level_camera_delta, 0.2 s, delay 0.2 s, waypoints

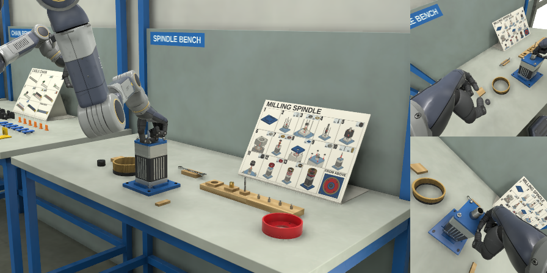R -172 373 1518, 0 100 0, 59 0 81, 0, tips 18 35 105, 18 57 107, 6 44 73, -10 40 64, -21 39 58. L -459 230 1775, 18 94 -29, -86 1 -51, 8, tips 18 -30 106, 18 -64 108, 6 -43 74, -10 -40 66, -21 -39 59. Base. Camera 1382, 0 22 98, 100 -1 0

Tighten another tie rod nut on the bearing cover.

R500502498499528500500t500504499i501494497m500500497r500500497l500501497 L500500500500501500499t500500500i499500500m500500500r500500499l500500500 B500500500
